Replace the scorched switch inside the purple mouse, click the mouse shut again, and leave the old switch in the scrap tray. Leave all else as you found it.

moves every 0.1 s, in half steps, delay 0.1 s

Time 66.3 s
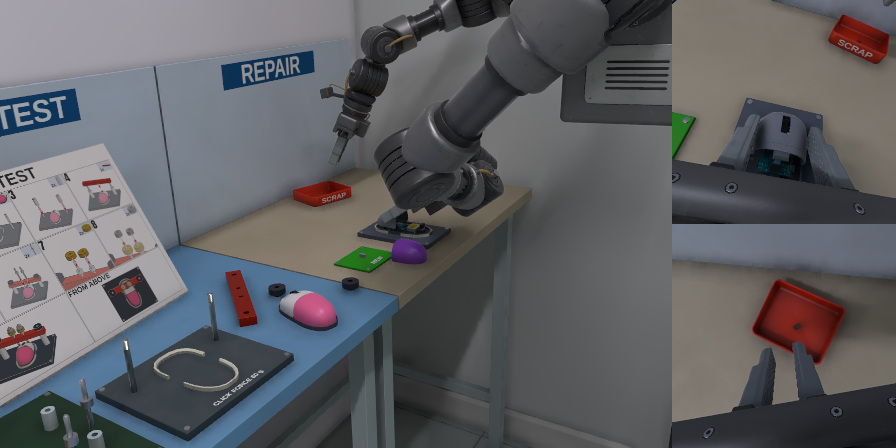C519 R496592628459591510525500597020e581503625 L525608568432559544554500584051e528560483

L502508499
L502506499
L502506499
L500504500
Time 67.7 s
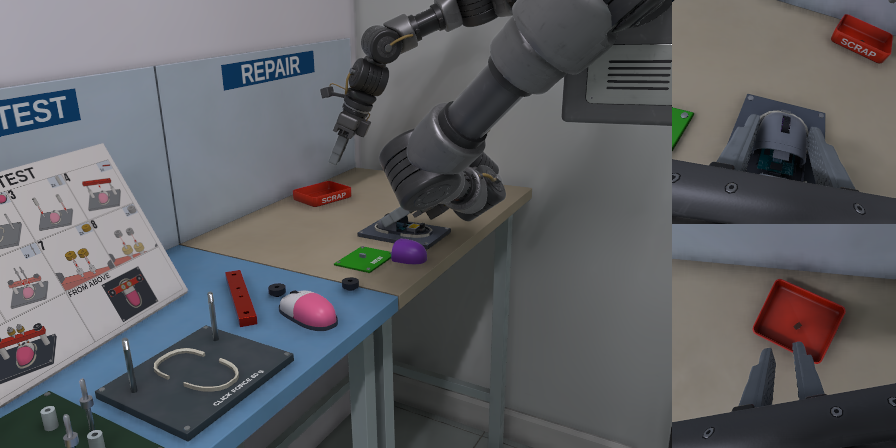C519 R496592627459591510524500597020e581503625 L525610568431558544553500585051e530561483

hold
L500512500
L500506500
L500498500
L500496500
hold
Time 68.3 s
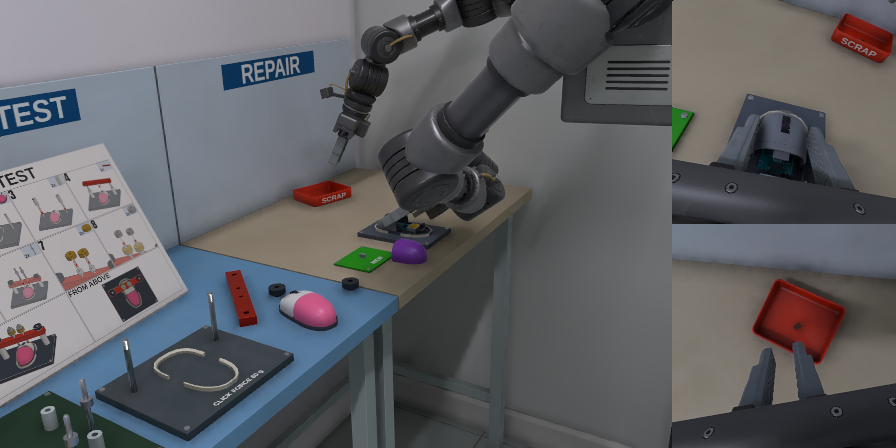C519 R496593628459591510525500597020e581503625 L525610568431558543553500585051e529561483

hold
hold
hold
L500496500500500500514
hold
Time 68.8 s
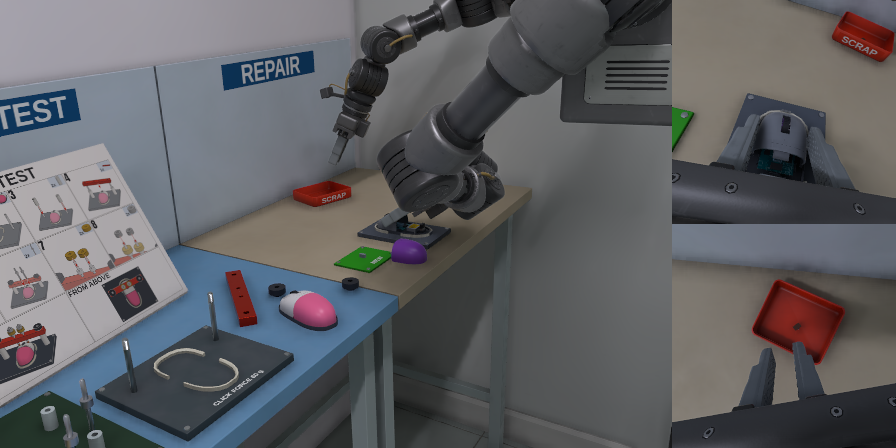C519 R496592628459591510525500597020e581503625 L525610568432559543553500585051e529561483

hold
hold
L500500500
L500482500
